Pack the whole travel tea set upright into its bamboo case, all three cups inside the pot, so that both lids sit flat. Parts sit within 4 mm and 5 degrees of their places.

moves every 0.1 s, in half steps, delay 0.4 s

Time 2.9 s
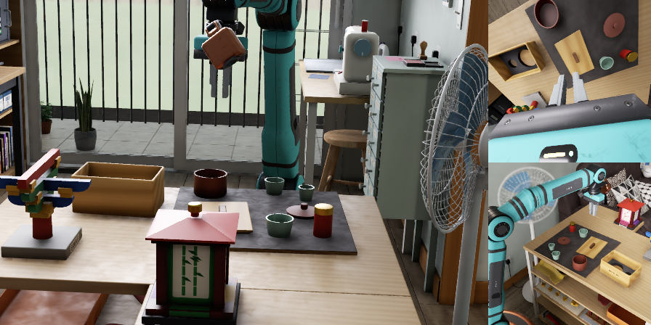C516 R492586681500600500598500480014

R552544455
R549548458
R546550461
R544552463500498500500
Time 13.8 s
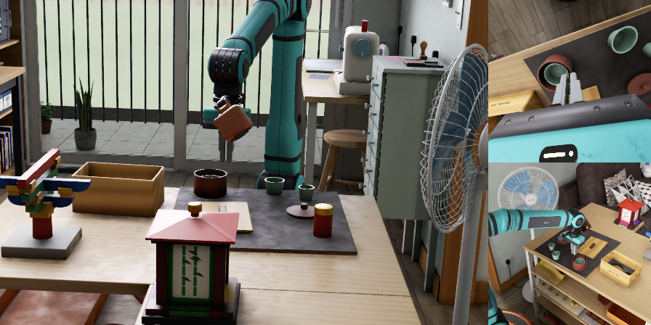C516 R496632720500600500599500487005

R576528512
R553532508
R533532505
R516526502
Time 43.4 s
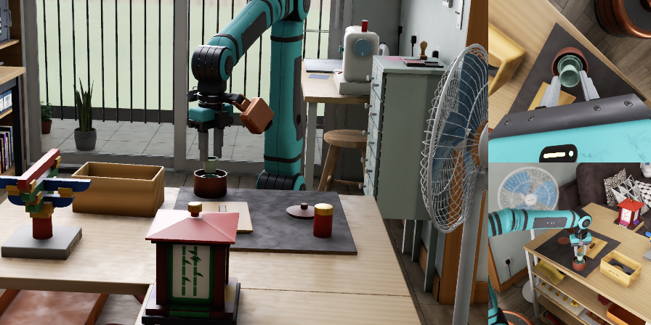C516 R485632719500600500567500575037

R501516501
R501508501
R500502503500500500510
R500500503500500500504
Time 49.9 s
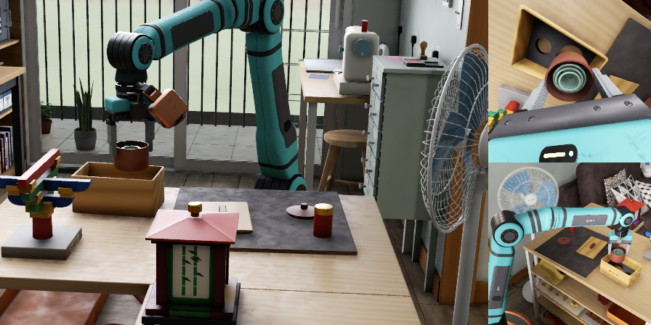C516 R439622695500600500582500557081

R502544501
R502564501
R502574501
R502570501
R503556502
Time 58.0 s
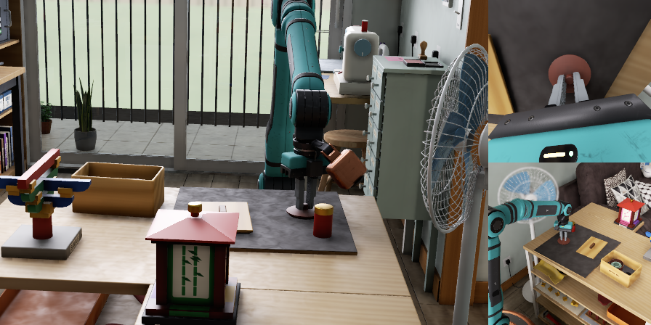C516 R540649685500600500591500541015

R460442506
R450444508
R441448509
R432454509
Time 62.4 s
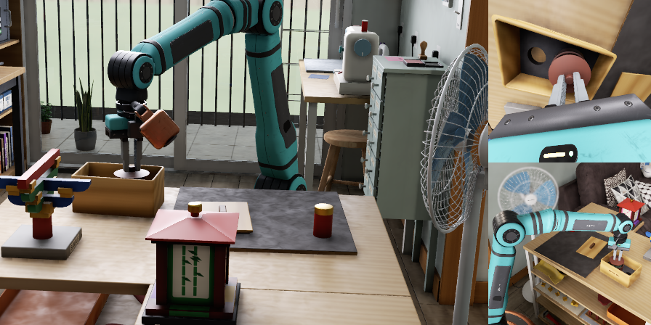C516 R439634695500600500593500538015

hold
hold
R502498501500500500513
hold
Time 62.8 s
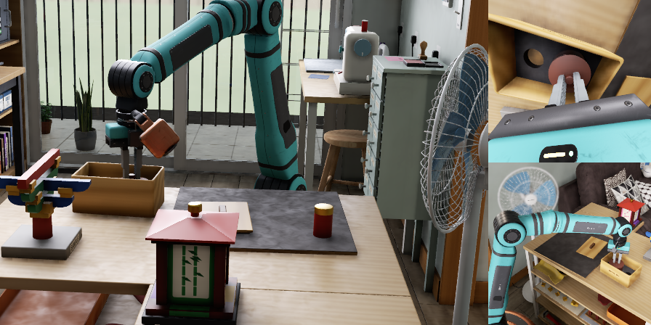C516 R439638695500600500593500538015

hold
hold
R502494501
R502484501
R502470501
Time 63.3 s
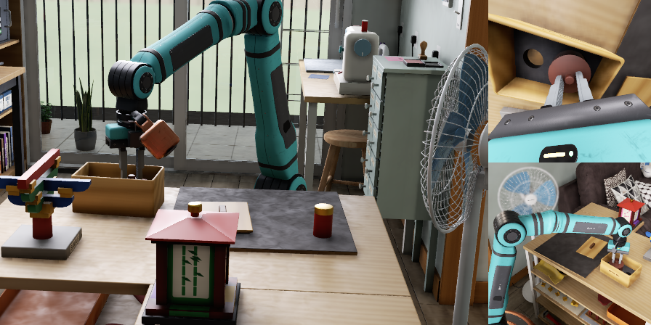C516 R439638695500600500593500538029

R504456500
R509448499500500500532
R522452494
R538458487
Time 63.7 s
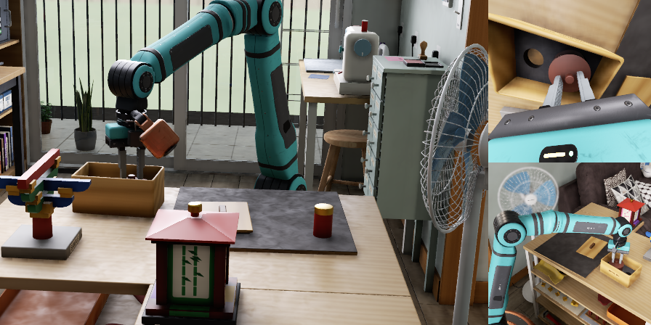C516 R439637695500600500593500538028

R564464476
R586470468
R607474459
R620478454
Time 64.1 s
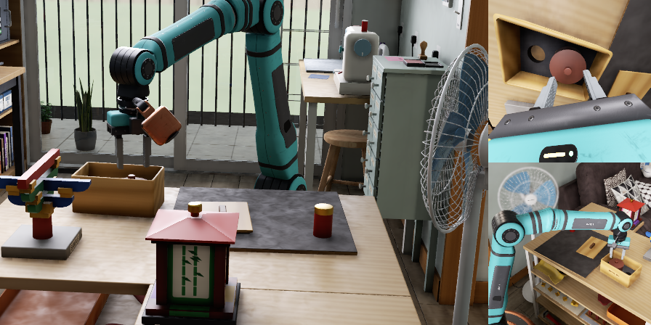C516 R441630695500600500593500538060

R625482452
R630486451
R630490449
R630494449
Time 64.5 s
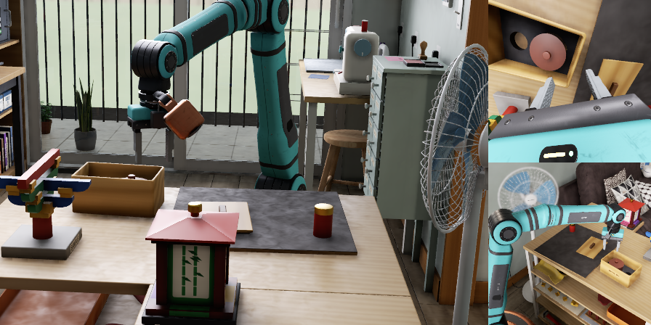C516 R453625690500600500593500538060

R630496449
R630496449
R630496449
R630498449
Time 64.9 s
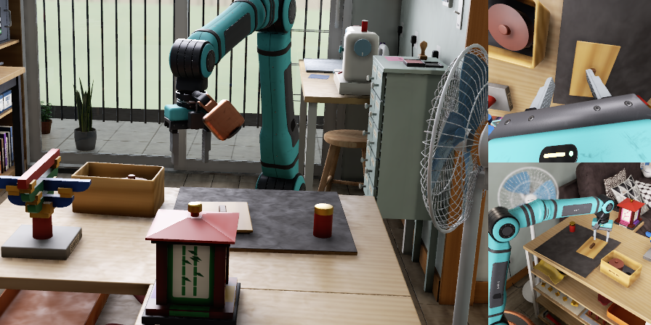C516 R477623680499600500593501538060

R630502451
R630504451
R630504451
R630506451
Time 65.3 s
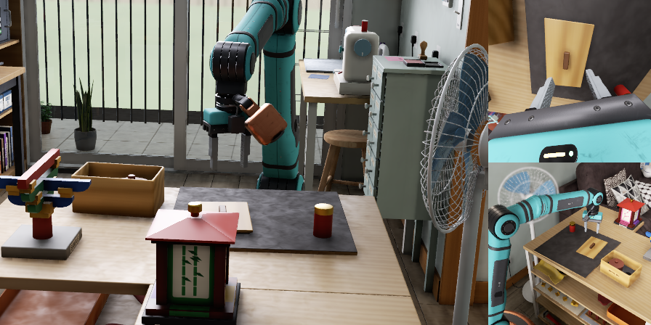C516 R496623672499600500593501538060

R624510453
R617516454
R602520461
R586522468
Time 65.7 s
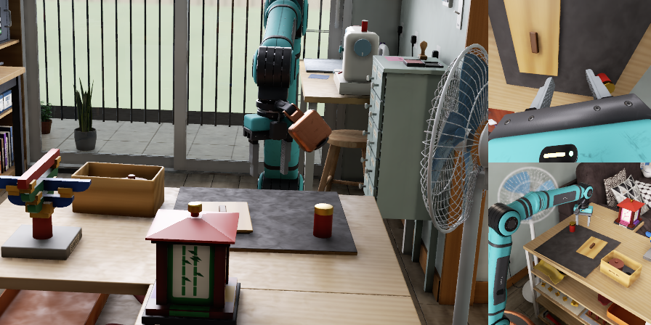C516 R521624663499600500593501538060

R564524476
R543524483
R525520491
R512514496
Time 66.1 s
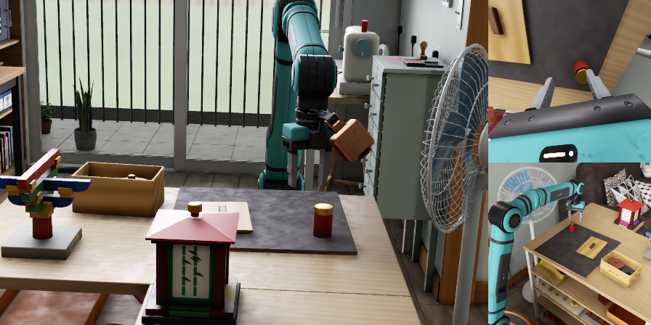C516 R538626656499600500593501538060

R504506501
hold
hold
hold
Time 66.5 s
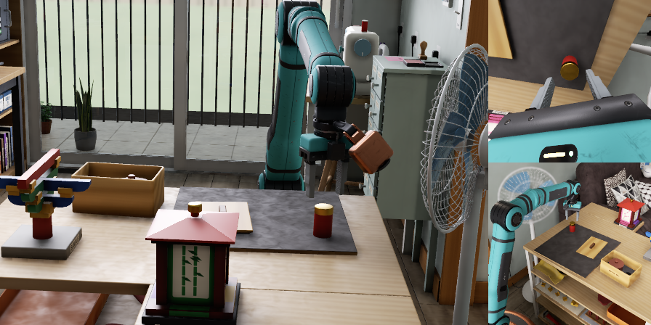C516 R547631652500600500593500538060

hold
hold
R497498503
R494498504
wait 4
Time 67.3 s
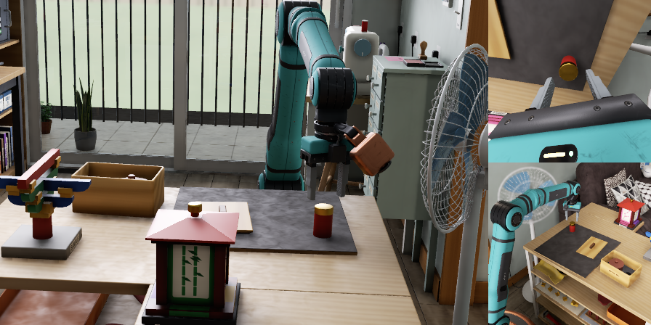C516 R548632652500600500593500538060

R499506502
R499516502
R499532502
R499542502
R499542502
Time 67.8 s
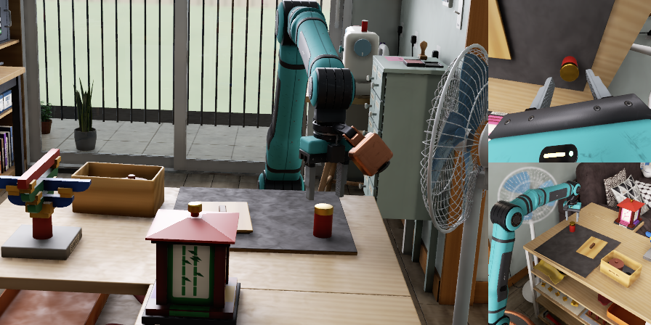C516 R547632652500600500593500538060

R499536502
R497522501
R497512501
hold
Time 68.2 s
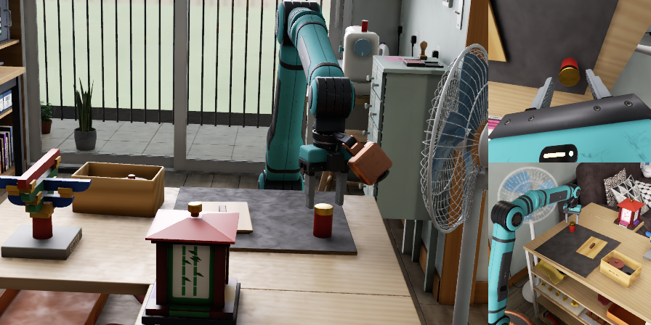C516 R547638652500600500593500538060

hold
hold
R499498502500500500470
hold
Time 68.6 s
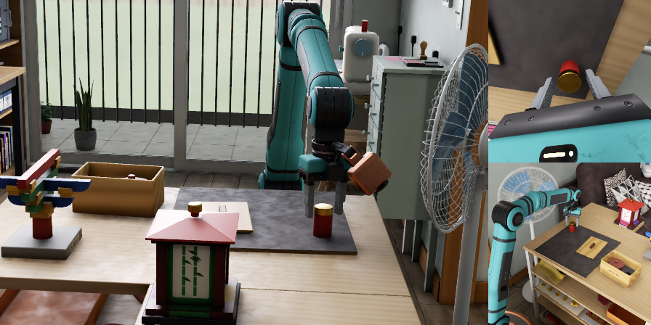C516 R547642652500600500593500538060

hold
hold
hold
hold
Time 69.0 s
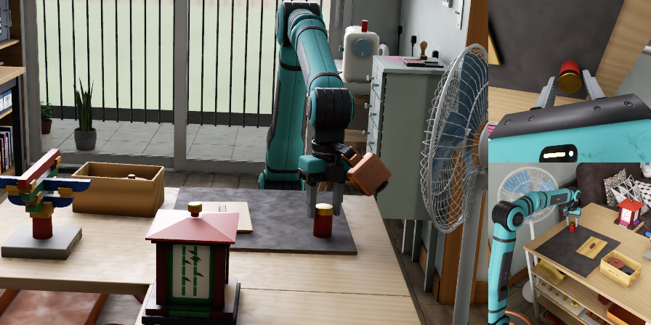C516 R547642652500600500593500538040

R499486504
R499472504
R493454506
R486442507500498500500
R477440508
R469444511500496500500
R462448514500496500500
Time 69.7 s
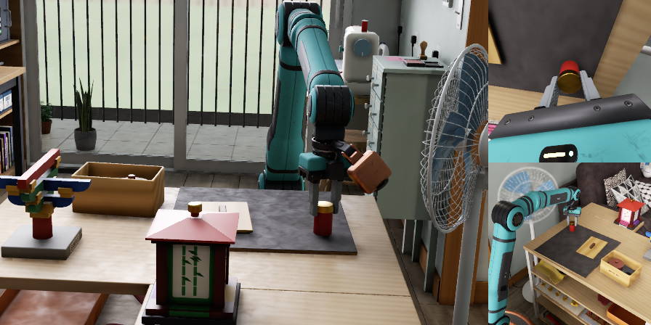C516 R547640652500600500593500538039

R454452518500494500500
R445454522500494500500
R434458526500492500500
R428460529500492500500
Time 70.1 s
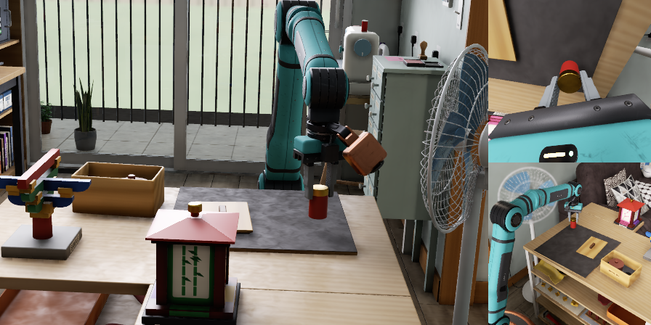C516 R543631653500600500592500539039

R422464530500490500500
R413468534500490500500
R403470537500490500500
R391472541500488500500
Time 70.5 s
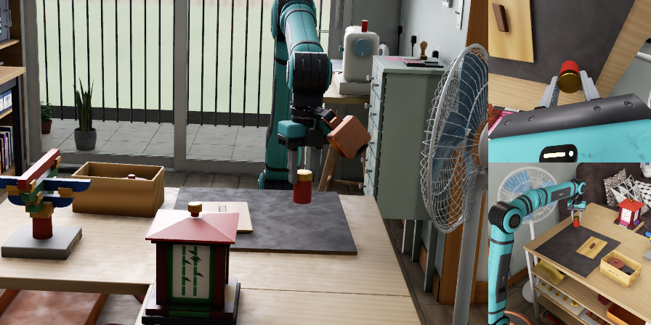C516 R534624656500600500590500543039

R381474545500486500500
R375478547500486500500
R372478548500486500500
R372480547499486502500
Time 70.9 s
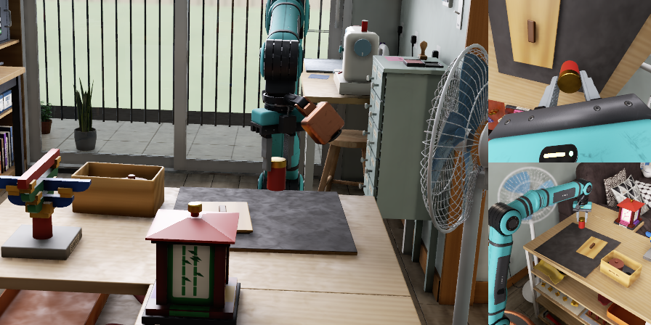C516 R519619662500600500588500548039

R370484549501486503500
R370488549501484503500
R369492549502484501500
R371494549500484500500
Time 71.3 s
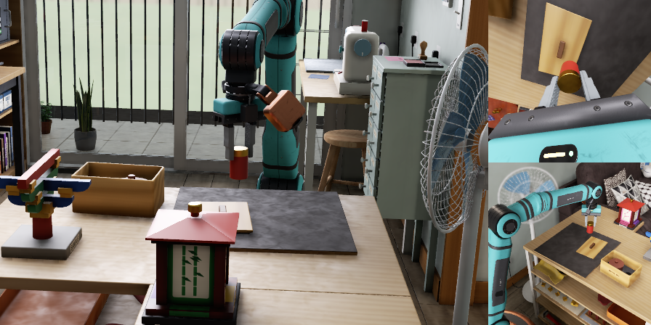C516 R499615669501600500583499555039

R370494548500486500500
R371494549500486500500
R370496549502486501500
R369498549501484501500
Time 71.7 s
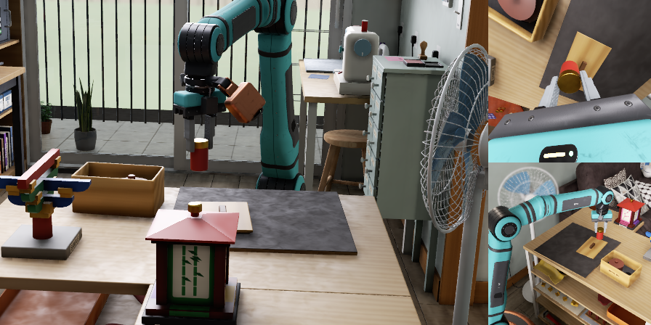C516 R479614676500600500579500562039

R371500549501484501500
R372504547500486503500
R375506548500486503500
R384510545500486503500
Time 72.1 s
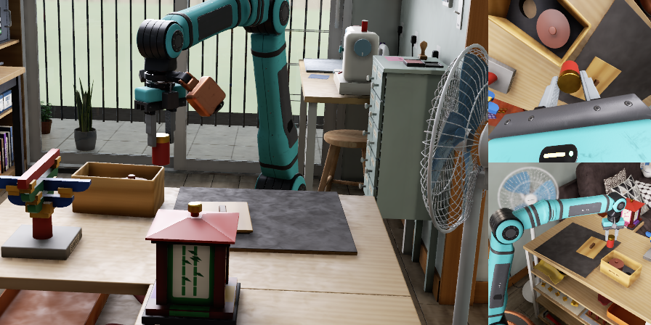C516 R455614685501600500572500569039

R399514539500488500500
R424518528500492500500
R448518519500494500500
R473516511
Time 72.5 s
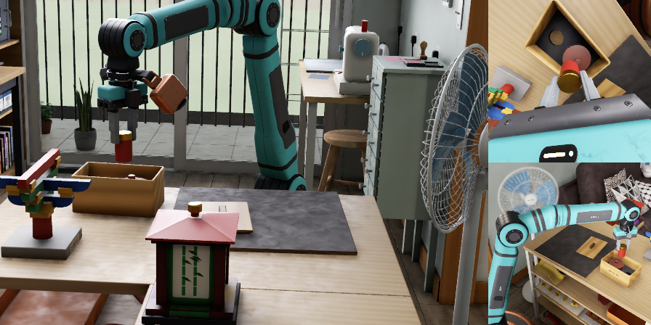C516 R433615693500600500566500575039

R488510507
R495506504
hold
R501500502
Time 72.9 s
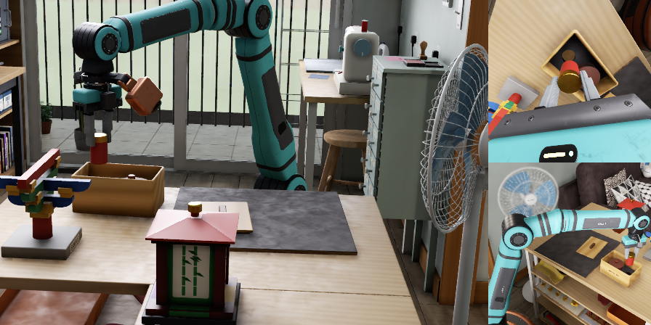C516 R420618697501600500562500579039

hold
hold
hold
hold
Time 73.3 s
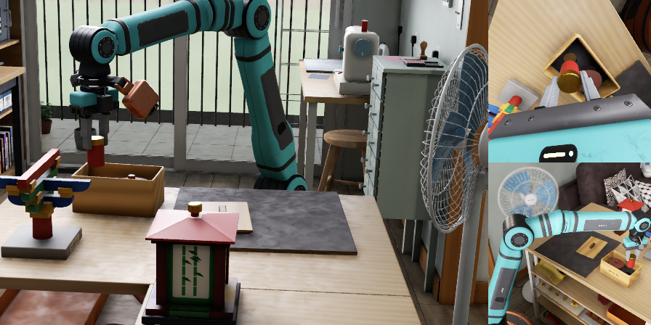C516 R418620698500600500561500579039

hold
R507496499
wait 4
R504508502
R504522502
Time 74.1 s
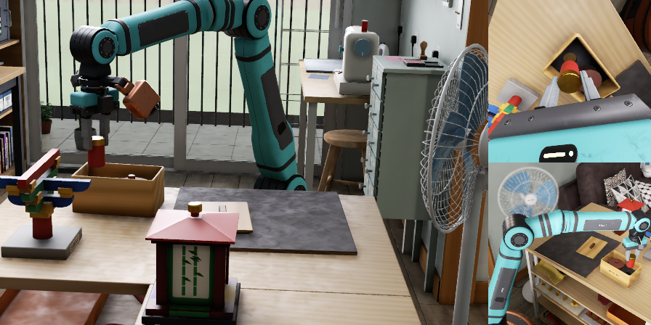C516 R419620698500600500561500579039

R504546502
R501564502
R501574502
R502572503
R504558502
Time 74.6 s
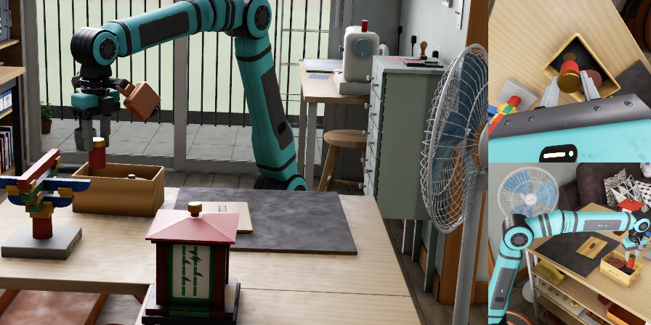C516 R419620698500600500561500579039

R503544500
R503536500
R501530502
R502524503
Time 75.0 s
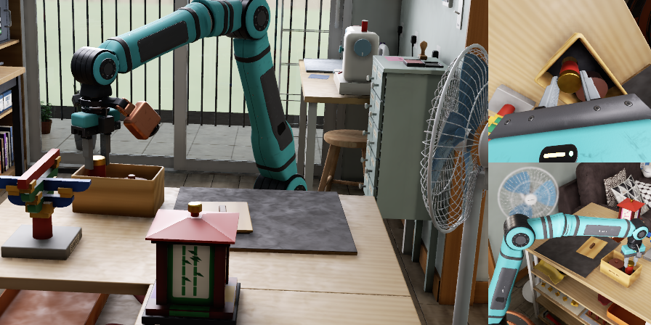C516 R419633698500600500561500579039

R501516502
hold
R503500500
hold
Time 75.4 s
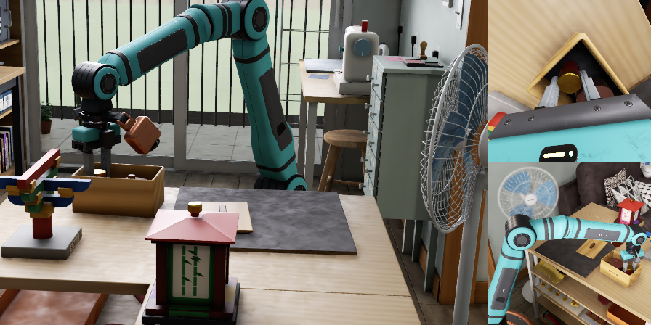C516 R419641698500600500561500579039

hold
R503498500500500500510
R503498500500500500508
hold
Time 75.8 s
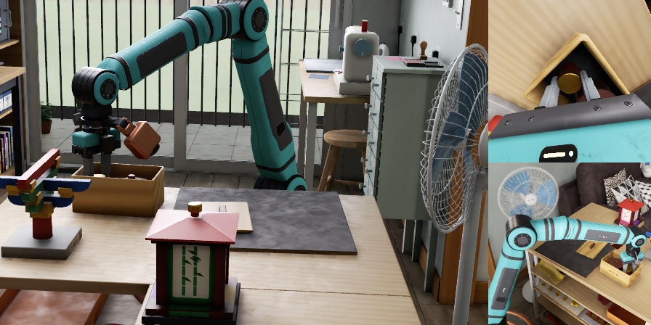C516 R419643698500600500561500579039

hold
R501490502
R501478502
R501458502
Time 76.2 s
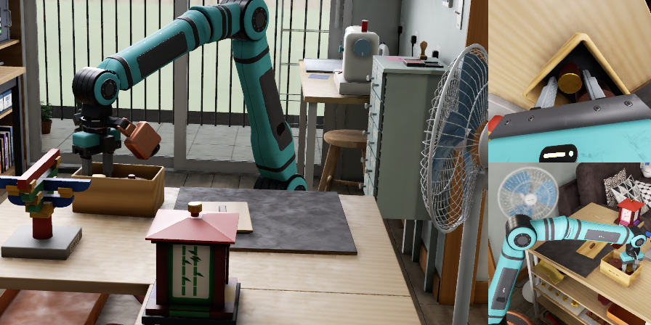C516 R419643698500600500561500579047

R501436502
R507428499500502500500
R516432498500506500500
R537448489500514500488
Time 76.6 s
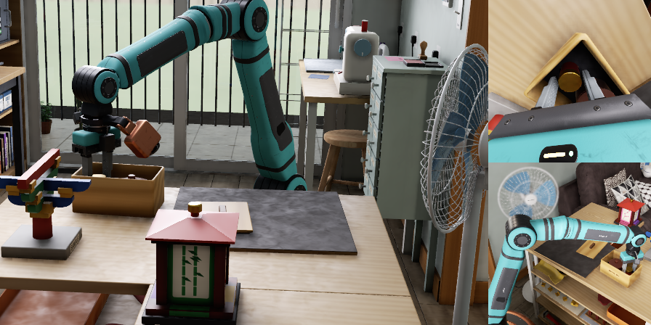C516 R419642698500600500561500579047

R561460480500522500500
R590472470500528500500
R613480464500534500500
R625488459500536500500
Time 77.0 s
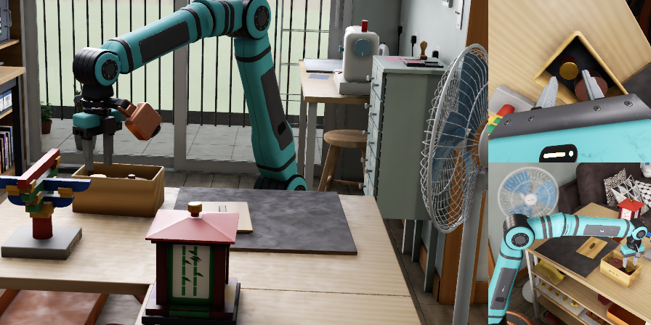C516 R421631697500600500563500578047

R632492458500538500500
R632498456500540500500
R634502457500540500500
R632504457498540499500
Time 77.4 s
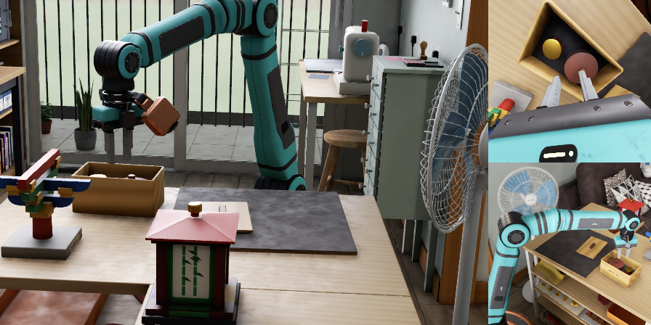C516 R435626692500600500575500566035

R632510457498538499500
R627514459498538499500
R616518462500534500500
R603522467500532500500
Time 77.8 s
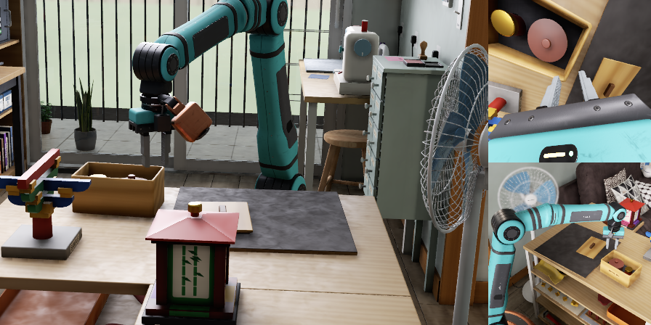C516 R457626685500600501588500547035

R590528470498528499500
R576532475498526500500
R563536480498522500500
R547538486500518500500
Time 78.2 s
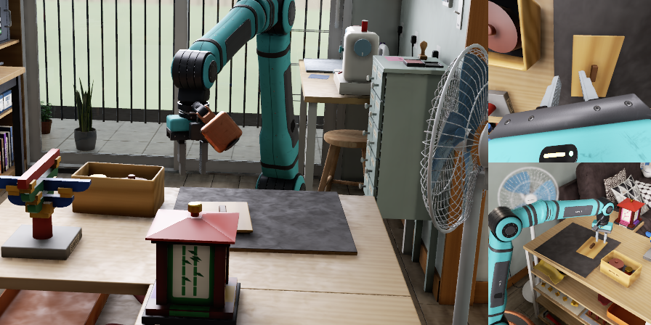C516 R478629678500600500596500527035

R534540490500516500500
R519534496500512500500
R510522499
R504512502498504498500
